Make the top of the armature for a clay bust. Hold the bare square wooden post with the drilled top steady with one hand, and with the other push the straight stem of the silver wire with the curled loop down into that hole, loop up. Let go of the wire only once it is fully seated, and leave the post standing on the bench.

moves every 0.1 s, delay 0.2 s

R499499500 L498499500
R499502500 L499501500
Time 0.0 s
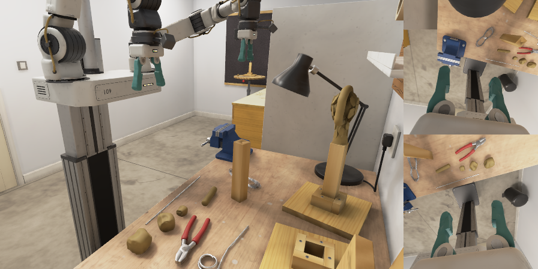C518 R468521409500600500449500414072e412430449 L540508487500600500450500414072e498469552

R498508500e501509500 L499507500e500509499
R498516500e500518500 L499516500e500517499
R499523500e501524500 L498524500e500525499
R499528500e504525499 L498528500e501526500
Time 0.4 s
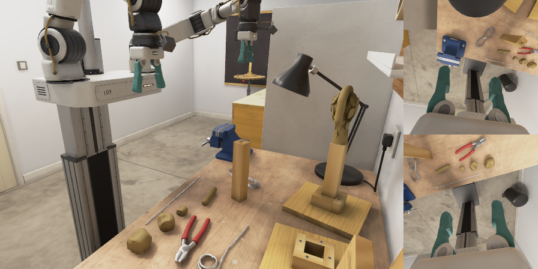C518 R468525409500600500449500414072e412433449 L540511487500600500450500414072e498472552

R499528501e504524499 L499528501e501526501
R498524500e502523499 L499523501e501524500
R498520500e500522500 L498519500e500522499
R498521500e500523500 L498520500e500522499
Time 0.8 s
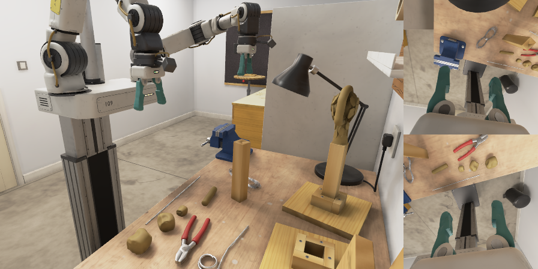C518 R468534409500600500449500414072e413441449 L540521487500600500450500414072e498480553

R499522500e501524500 L498522500e500523499
R499521500e500524500 L499522500e500524499
R499516500e497523501 L499516500e500522498
hold
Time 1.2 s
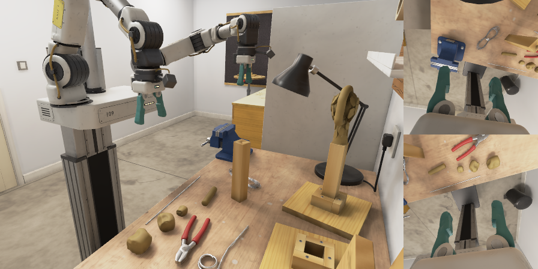C518 R468543408500600500449500414072e413449449 L540530487500600500450500414072e498489553

hold
L498498500
hold
hold
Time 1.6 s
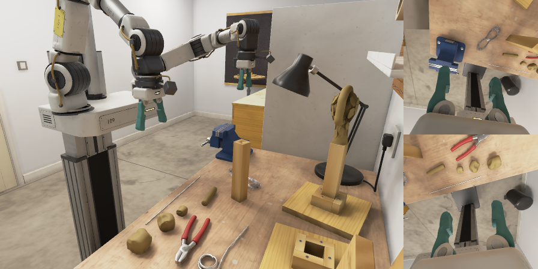C518 R468546408500600500449500414072e412455449 L540533487500600500450500414072e498494552

L499500500
R502502497500500500460 L495503495498501498500
R509506489500501499460 L488509485495502494500
R516511481499502499460 L482515475492502490500
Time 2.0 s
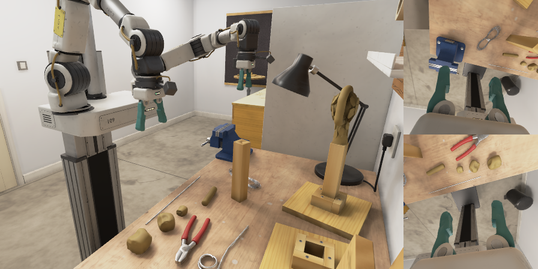C518 R468546408500600500449500414072e412455449 L540533487500600500449500414072e498494552

R522515474499503498460 L478521468490503487500
R524518472499503498476 L477523465489504486500
R525521471498503498500 L476524464488505485500
R524522472498503498500 L478524466487505485500
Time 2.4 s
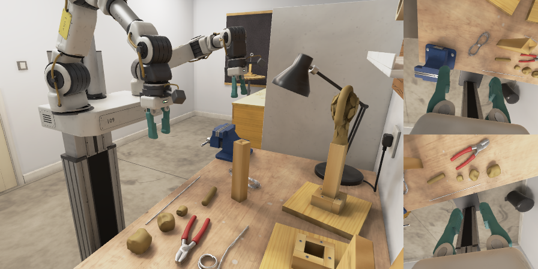C518 R475551401501600500447500415032e420459446 L534540477514598489446498416072e497495555

R524523473498503497500 L480524468487504485500
R523525474498503497500 L482524470487504485500
R522527474498503497500 L484523471487505485500e505510495
R521528475498504498500 L486523473487505485500e507515494
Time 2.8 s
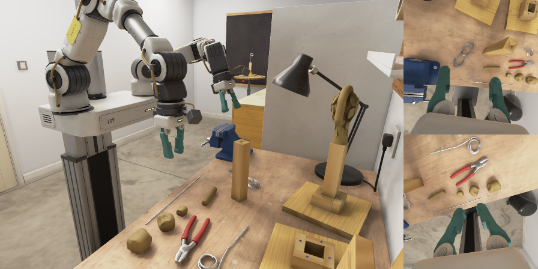C518 R486561388503600497443500418022e435470438 L525551462534589470440496420072e498498555

R521529476498504497500 L488523476487505485500
R520531478498504497500 L490523477487505485500
R519533479498503497500 L492523479487504485500
R517534481498503498500 L494523480487504485500
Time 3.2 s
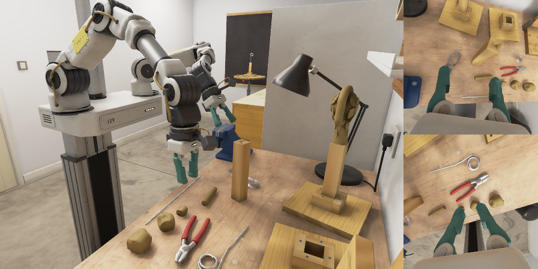C518 R494573379505600495439500421022e443482430 L521560452548575454434496425072e501504553

R516535482498503498500 L496523483488504484500
R515537483498504497500 L498523485488505484500e505543495
R514538485498504497500 L500522487487505484500
R511535487 L502521489488504486500
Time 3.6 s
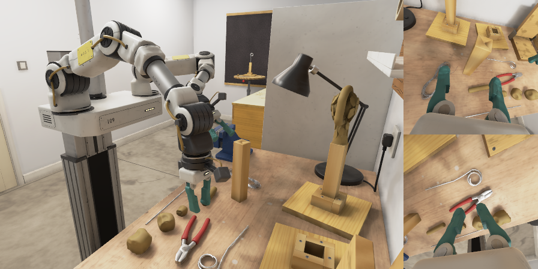C518 R500585372507600494436499423022e447494426 L519568445557557442430497429072e503512550

R509530490499502498500 L502518492490503488500
R505522493499502498500 L501513495493502491500
R502511497 L500506498496501495500
hold
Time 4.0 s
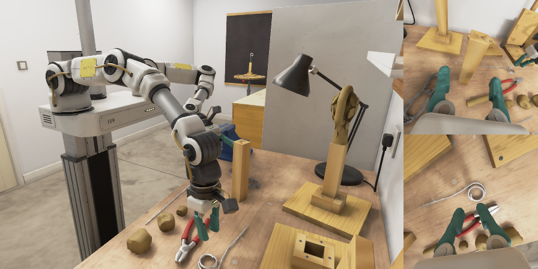C518 R505599367509599492433500425022e449510421 L520576441562538431426499433072e503528549

hold
hold
hold
hold
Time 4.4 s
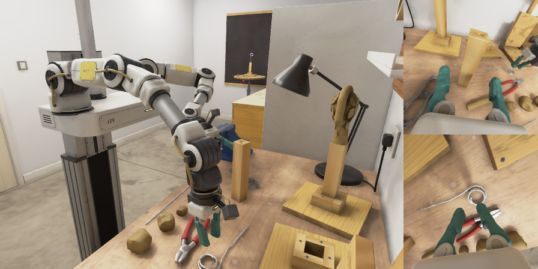C518 R505601367509599492433500426022e449513420 L520577441563534430426500433072e503531549

hold
R498498501
R498497501
hold
L499499501
hold
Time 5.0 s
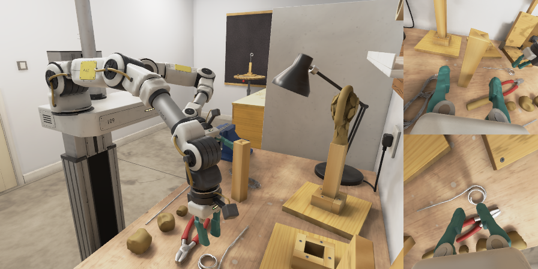C518 R505600367510599491433500426022e449513420 L520577441563534430426500433072e503531549

R499501501 L500499500500500500490
R500514500 L505505494
R501529500 L513511486
R501533499 L521516478e501513478
R501526499 L526517473500499500500e501513473
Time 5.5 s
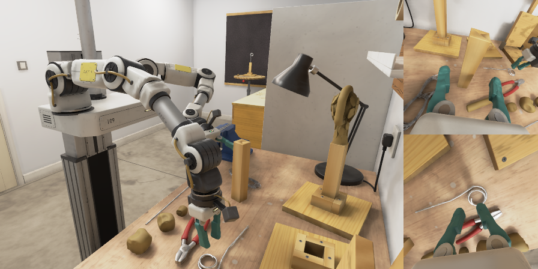C518 R505604367509599491433500426022e449515420 L522578439563534430426500433072e503531548

R500516499 L524515474e500512473
R500510500 L519510479e500509477
R499504501 L511505488e500504485
Le500502493
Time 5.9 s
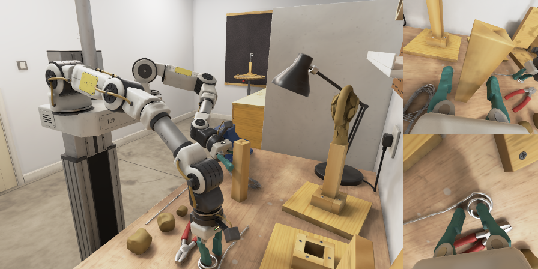C518 R506614366509599492433500426022e448527418 L531585429563535431426500432062e503536539

hold
hold
R498501502500501500490 L500499500500500500460
R498502501500501500490 L500499500500500500460
R498502501500500500490 L499499500500500499460
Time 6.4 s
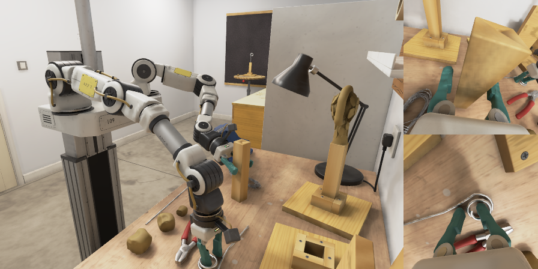C518 R506614366510599491433500426022e447529418 L533586427563535431426500432062e503537535

hold
L499499500500500500460
R498501501500500500487 L500499500500500500460
hold
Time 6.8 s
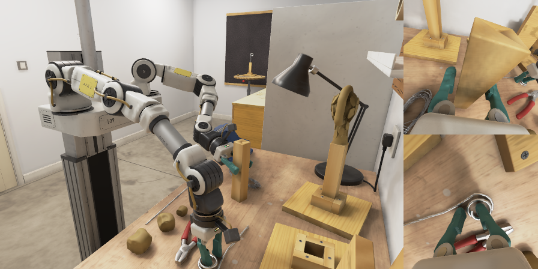C518 R506614366510599491433500426013e447530418 L533586427564534431426500432041e503537535

hold
R499497501
R499489501499500499500
R500480502497500498500
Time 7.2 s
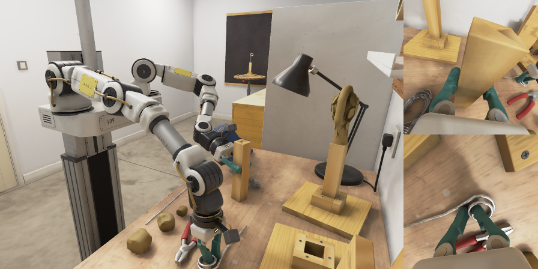C518 R506614366510599492432500426007e447530418 L533586427564534431426500432037e503537535

R501472504496500496500
R504466507494500495500
R507460510492500492500
R508454512490497491500
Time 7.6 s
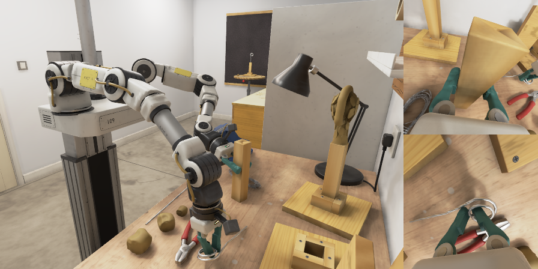C518 R507608366513599489433500426005e449519419 L534586427564534431426500432037e503537535

R506449510490491494500
R503448507489485497500
R502449505489483499500
R502451506489482499500
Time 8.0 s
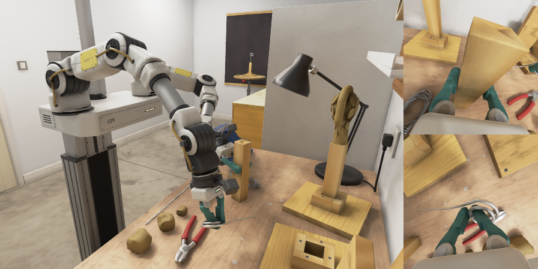C518 R510591370524595478436498423003e449498426 L534586427564534431426500432037e503537535

R503453508489482499500
R503455509489483499500
R504456510489483499500e487475515
R504458511489482499500
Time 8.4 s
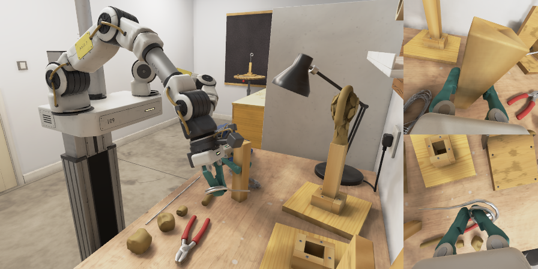C518 R511572372532590470456486411003e444483431 L534586427564534431426500432037e503537535

R505460512489482499500
R505463514489482499500
R506464515489483498500
R505466516489483498500
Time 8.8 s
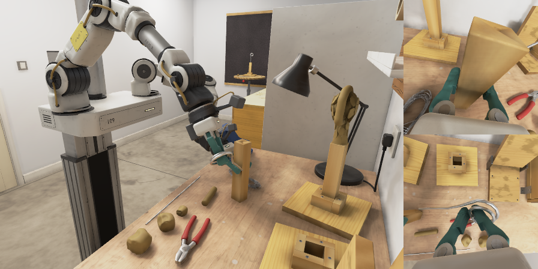C518 R513555376541584466478473406003e437473437 L534586427564534431426500432037e503537535

R506468517489483498500
R506470518488482499500
R507472519489482499500
R507474521489482498500
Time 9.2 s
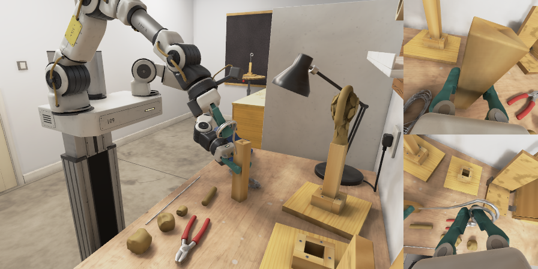C518 R516541383553577464502457410003e429465441 L534586427564534431426500432037e503537535

R507476522489483498500
R507477523489483498500
R508479524489482499500
R509481525489482498500
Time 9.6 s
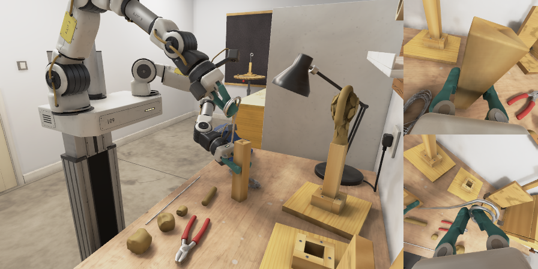C518 R519532390561571466519445419003e424461442 L534586427564534431426500432037e503537535

R509484527489483498500
R509486528489483498500
R509487529489482499500
R509489530489482499500
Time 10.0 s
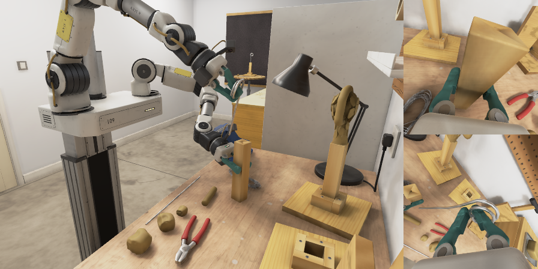C518 R523524401571564472537432437003e419459443 L534586427564534431426500432037e503537535

R510491531489482498500
R510494532489482498500
R510496533489482498500
R509497533490484498500
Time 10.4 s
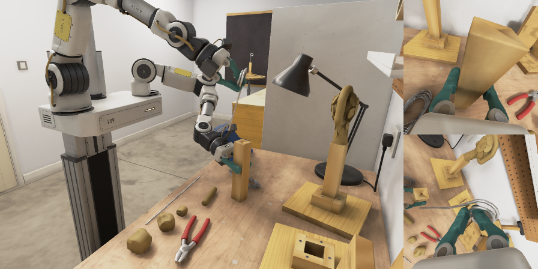C518 R527520412577560480548424456003e417458443 L534586427564534431426500432037e503537535

R508498528491486498500
R506499521494490499500
R503499510497495500500
hold
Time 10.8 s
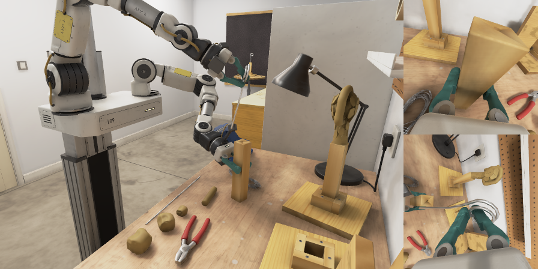C518 R531519424582556489553418479003e417458442 L534586427564534431426500432037e503537535

hold
hold
hold
R498506499497499493500
R497512498495498487500
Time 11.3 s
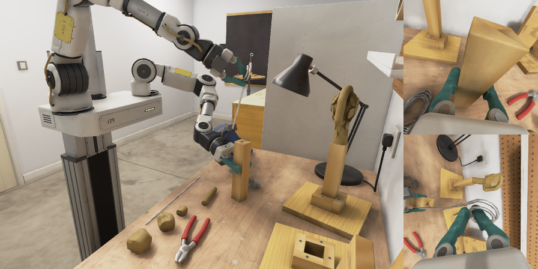C518 R532519426582556491554418483003e417459441 L534586427564534431426500432037e503537535

R497514498494497485500
R497511498494498487500
R498508500496499491500
R500505502
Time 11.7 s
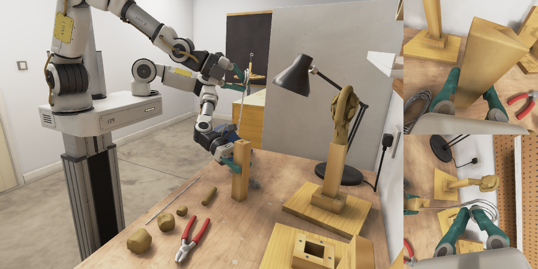C518 R532523426589544490543411489003e418459439 L534586427564534431426500432037e503537535

R501503503
hold
R499500500
hold
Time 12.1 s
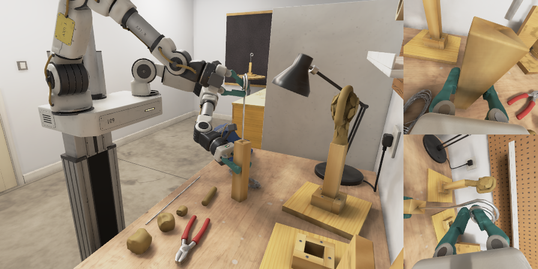C518 R532526426592537490536407493003e420461438 L534586427564534431426500432037e503537535

hold
hold
R499501502
R500503503
hold
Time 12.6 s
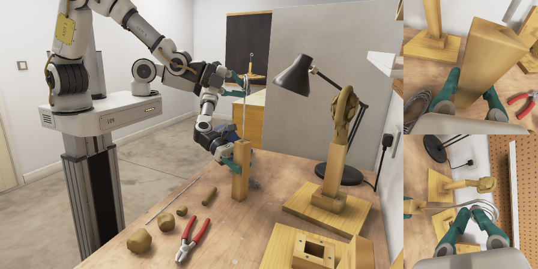C518 R532526426592537490536407493003e420461438 L534586427564534431426500432037e503537535

R500502502
R500501502
R500502502
R500501501
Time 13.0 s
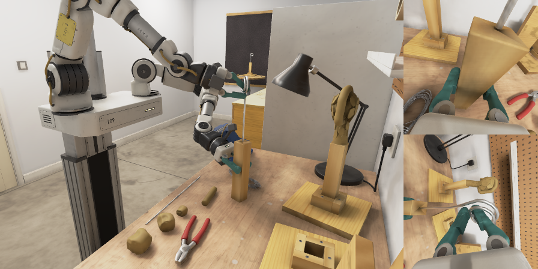C518 R532527427592537490537407493003e421461438 L534586427564534431426500432037e503537535

R500502501
R500503501
R500503501
R499502501
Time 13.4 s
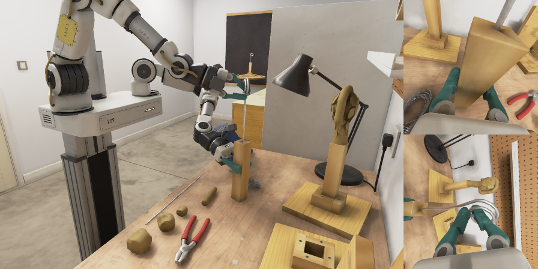C518 R533528427592537490537407493003e422462438 L534586427564534431426500432037e503537535

hold
hold
hold
R498501499
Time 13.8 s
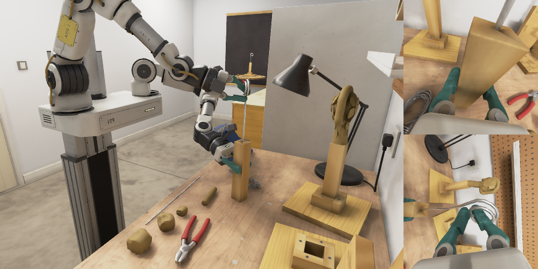C518 R533530427592537490536407493003e423462438 L534586427564534431426500432037e503537535

R498505498501500501500
R498512498
R499518499
R499521500
R498520501e511510490
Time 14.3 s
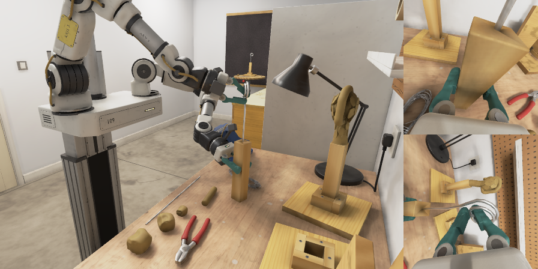C518 R533532427592538490537408492003e424463437 L534586427564534431426500432037e503537535

R498515501
R498510500
hold
hold
